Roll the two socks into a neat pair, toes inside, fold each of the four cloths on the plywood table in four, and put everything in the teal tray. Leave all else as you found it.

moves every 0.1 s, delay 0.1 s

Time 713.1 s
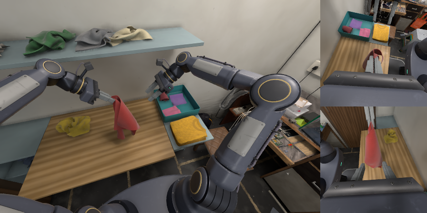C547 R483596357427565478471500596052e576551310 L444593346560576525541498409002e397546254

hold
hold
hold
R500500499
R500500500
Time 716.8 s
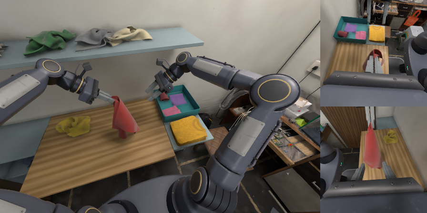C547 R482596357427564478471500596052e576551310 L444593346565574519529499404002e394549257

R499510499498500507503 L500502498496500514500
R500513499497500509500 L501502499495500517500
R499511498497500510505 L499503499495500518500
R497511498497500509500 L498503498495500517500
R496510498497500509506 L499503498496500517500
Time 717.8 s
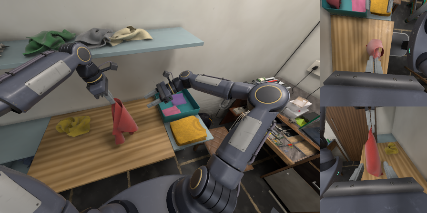C547 R479606357411537473471501596059e585566319 L443596346515599504530500405002e409545270

R493506496498500507500 L499503499495500516500
R491506496498500507500 L498503498496501516500
R489506495498500507500 L499503498496501516500
R487506495498500507500 L499503498496500516500
R486506494498500507500 L499503498495500516500
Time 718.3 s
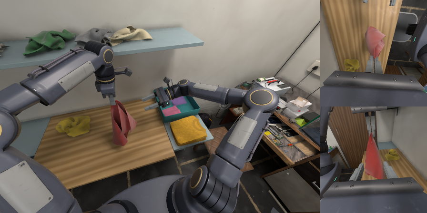C547 R475610355407524471471500596059e587575324 L443598345485599496529500404002e418546278

R485505493498500507500 L498503498495500516500
R484504493498500507500 L498503498495500516500
R483504493499500506500 L499503499496500516500
R483503493499500506500 L499502499496500515500e522503512
R489501495499501504500 L499501498498500510500
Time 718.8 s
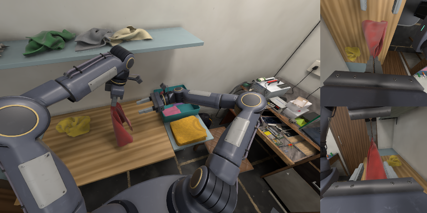C547 R467613352405512471470500595059e586584329 L442600345460591488530500404002e426548285

L499500498
R499500498500500500500
hold
hold
hold
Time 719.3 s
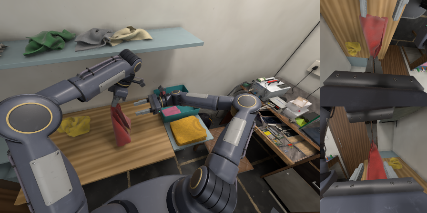C547 R465614351405509471471500596059e586587331 L442600345452587486530501405002e429548286

R500499499 L499500498
hold
hold
hold
hold
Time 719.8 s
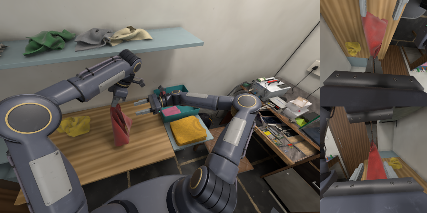C547 R465613351405509471471500596059e586587331 L442600345452587486530501405002e429548286

hold
hold
hold
hold
hold
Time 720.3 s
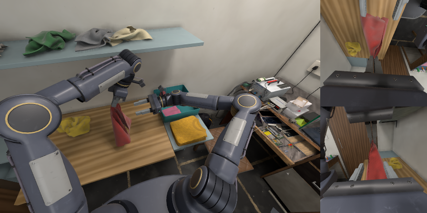C547 R465613351405509471471500596059e586587331 L442600345452587486530501405002e429548286

hold
hold
hold
hold
hold
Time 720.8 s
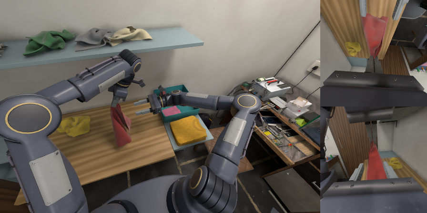C547 R465613351405509471471500596059e586587331 L442600345452587486530501405002e429548286

hold
hold
hold
hold
hold
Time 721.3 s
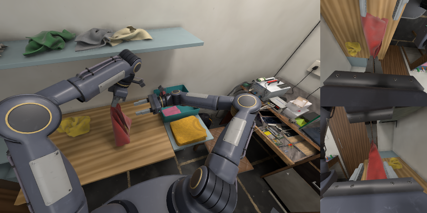C547 R465613351405509471471500596059e586587331 L442600345452587486530501405002e429548286

hold
hold
R499499496500506499500
R500500492500512498496
R500500490500515498500
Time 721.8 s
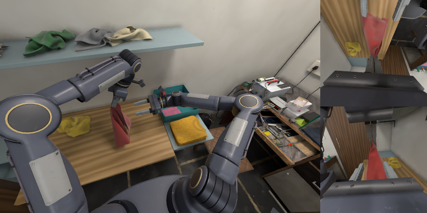C547 R465613350403509476476501597059e587586330 L442600345452587486530501405002e429548286

R500501491500515498493
R499501491500515497500
R499501491500515497497
R498501491500515498500
R498501491500515498497
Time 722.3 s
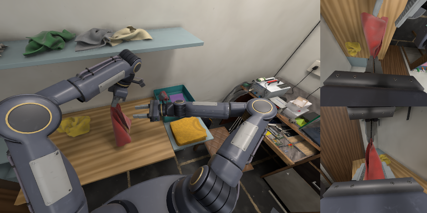C547 R464614346401514503504501600049e595586324 L442600345452587486530501405002e429548286

R497501492501514497500
R496501492501515497500
R494502491500516498500e492534516
R493502491499516498496e483529520
R490501491499516498500
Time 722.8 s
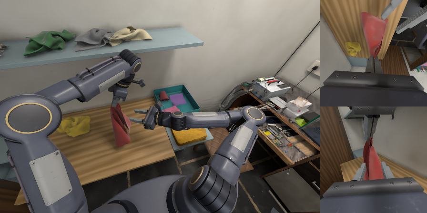C547 R463615342406518530531500595042e596602327 L442600345452587486530501404002e429548286

R488501490499517498500
R487501492500517499500
R487502494500516499500
R488502497500510499500
R488502500500504499500
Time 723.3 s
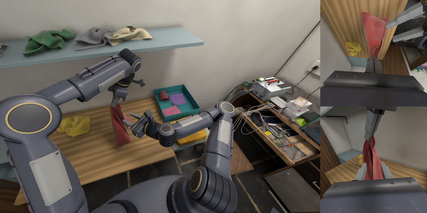C547 R456616338419520554556500583042e575608341 L442600345452587486530501404002e429548286

R488503505
R488503508
R488503511
R488503512
R492502507
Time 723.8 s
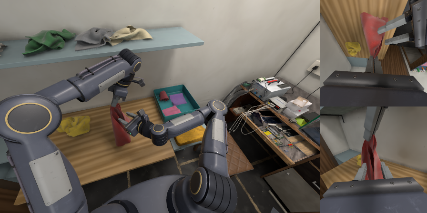C547 R449618343420521556557500582042e566609345 L442600345452587486530501404002e429548286

hold
R500499499
hold
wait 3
R500499499500500500494
R500497499501500501500
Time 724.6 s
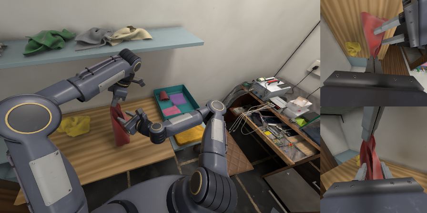C547 R449618344420521556557500582042e566610345 L442600345452587486530501405002e429548286

R499494499502499502500
R499493499502498503500
R499493500502499503500
R500493500502499503500
R499492500502498503496
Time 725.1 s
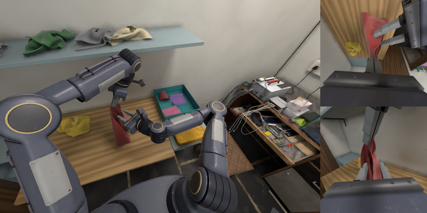C547 R448615344418515555556500583036e567611345 L442600345452587486530501405002e429548286

R499492500502498504500
R499492500503498504500
R499493500503498504500
R498493500503498504500
R497493500503498504500
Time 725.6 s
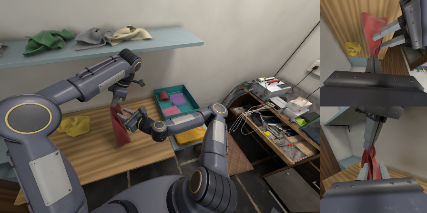C547 R448612345415508553553500585032e569614344 L442600345452587486530501405002e429548286

R497493500502498503500
R497494500501498502500
R497494501501498502496
R497495501501499502500
R496496501501499502500
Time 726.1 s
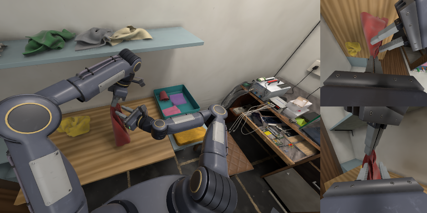C547 R446608346413502550550500587031e570616344 L442600345452587486530501405002e429548286

R496496501502499502500
R497497500501499501500
hold
hold
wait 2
R500500499501500500497
